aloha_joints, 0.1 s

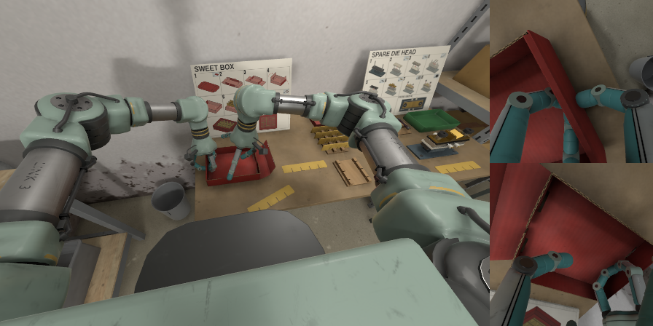R joints 80 27 -85 101 115 -102 15, 486 -64 906, 0 13 -99, -1 99 13, 139, tips 0 -6 142, 97 56 127, -98 57 126. L joints 91 12 -116 72 143 -90 -10, 491 64 846, -33 -1 -94, -1 100 -1, 2, tips 0 14 132, 5 -4 134, -5 -3 133. Torso joints 368. Base. Head -10 53. Camera 100 -13 1394, 59 -10 -80, -17 -99 0
[1.583, 0.215, -2.028, 1.264, 2.490, -1.575, -0.183, 0.01, 0.000, 0.014, 0.132, 0.005, -0.004, 0.134, -0.005, -0.003, 0.133, 1.403, 0.469, -1.490, 1.771, 2.008, -1.776, 0.265, 0.98, 0.000, -0.006, 0.142, 0.097, 0.056, 0.127, -0.098, 0.057, 0.126, 0.368, 0.000, 0.000, 0.000, -0.172, 0.929]

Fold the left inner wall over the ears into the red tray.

[1.577, 0.210, -2.034, 1.252, 2.503, -1.589, -0.183, 0.00, 0.000, 0.008, 0.128, -0.005, 0.003, 0.125, 0.004, 0.003, 0.126, 1.403, 0.469, -1.490, 1.773, 2.007, -1.776, 0.266, 0.97, 0.000, -0.007, 0.142, 0.100, 0.058, 0.123, -0.097, 0.056, 0.127, 0.368, 0.000, 0.000, 0.000, -0.172, 0.929]
